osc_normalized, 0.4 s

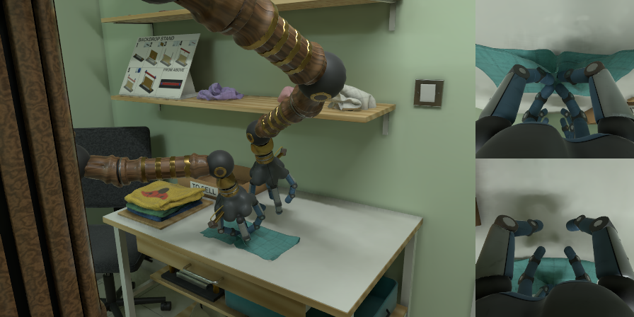R 763 -4 68, 31 0 -95, -67 -71 -22, 70, tips 0 -45 179, 44 0 179, 0 44 179, -44 0 179. L 591 -1 23, 39 0 -92, -65 71 -28, 17, tips 0 22 171, 15 0 167, 0 -15 167, -15 0 167. Base. Camera -357 -725 617, 76 59 -28, 61 -79 -4

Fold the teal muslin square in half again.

[0.000, 0.000, 0.000, 0.000, 0.000, 0.000, 0.29, 0.000, 0.000, 0.000, 0.000, 0.000, 0.000, 0.000, 0.000, 0.000, 0.000, 0.000, 0.000, -0.018, -0.004, -0.006, 0.000, 0.000, 0.000, 0.51, 0.000, 0.063, 0.048, 0.103, 0.000, 0.065, 0.000, -0.102, 0.064, -0.099, 0.000, 0.064, 0.000, 0.000, 0.000]
